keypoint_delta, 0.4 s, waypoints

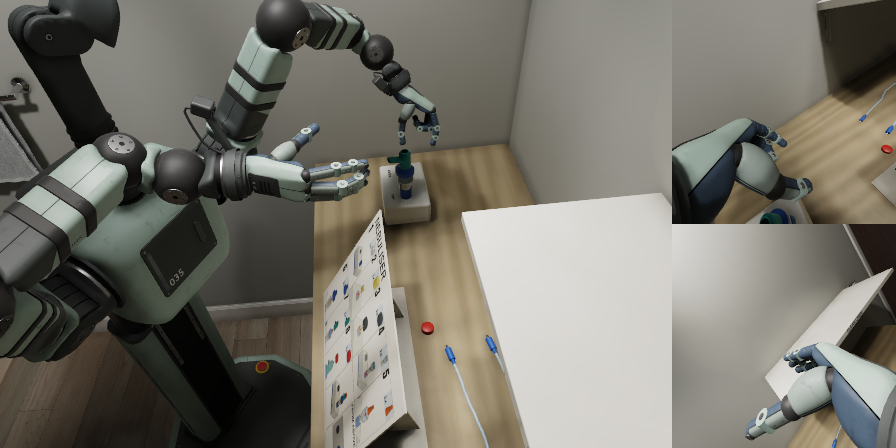R -45 376 513, 79 2 61, 61 11 -79, 81, tips 13 -10 103, 18 89 104, 3 90 105, -11 90 102. L 101 642 878, -13 90 -41, -99 -14 1, 34, tips 13 -7 104, 13 -72 105, 5 -36 62, -8 -34 55. Base. Camera 1755, -8 70 71, 99 12 0

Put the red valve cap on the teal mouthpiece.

R500500501 L526559414474479488460474457t499501500i500500500m500500500r500500500 B500500500
